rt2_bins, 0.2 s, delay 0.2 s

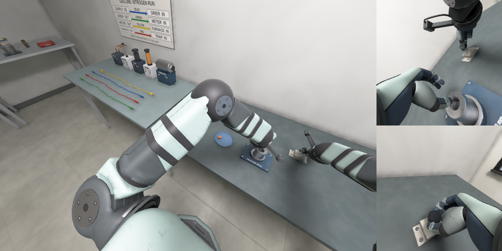R 716 -244 62, 43 29 -85, 54 -84 -1, 23, tips 12 19 104, 20 54 105, 6 55 105, -8 36 47. L 610 -65 95, 21 -12 -97, -95 21 -23, 31, tips 13 -17 104, 20 -61 105, 5 -61 106, -9 -34 56. Camera 120 44 610, 54 39 -75, 58 -81 0

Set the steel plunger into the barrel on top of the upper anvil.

0 128 128 128 128 128 128 228 128 128 128 128 128 128 128 128 128 128 128 128 128 129 126 128 128 128 156 128 128 128 128 128 128 128 128 128 128 128 128
